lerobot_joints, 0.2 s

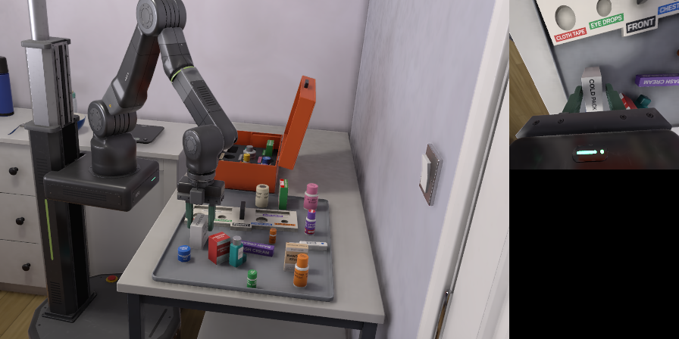R joints 32 45 84 0 51 -125, 465 -331 888, 0 0 -100, 100 4 0, 44. Torso joints 457. Camera 800 -1412 1511, -17 91 -38, 98 21 6
{"j1.pos": 32.2, "j2.pos": 44.8, "j3.pos": 83.9, "j4.pos": 0.3, "j5.pos": 51.0, "j6.pos": -124.6, "grip.pos": 40, "t1.pos": 456.9}

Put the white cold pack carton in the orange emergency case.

{"j1.pos": 32.1, "j2.pos": 44.9, "j3.pos": 83.8, "j4.pos": 0.4, "j5.pos": 51.2, "j6.pos": -124.6, "grip.pos": 37, "t1.pos": 456.9}
